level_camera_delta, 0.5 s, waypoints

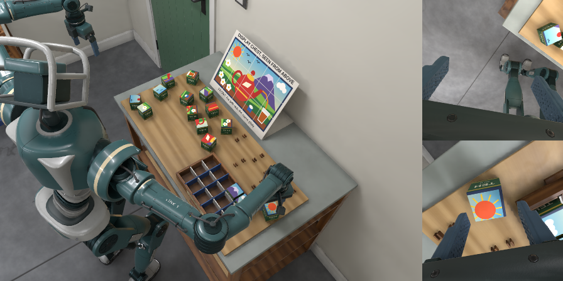R 213 1115 528, -1 100 0, -97 -1 -26, 64. L -518 907 1140, 0 100 0, 81 0 -59, 110. Base. Camera 2011, 0 81 59, 100 0 0

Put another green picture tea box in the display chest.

R508507498500503499500 L500500500 B500500500
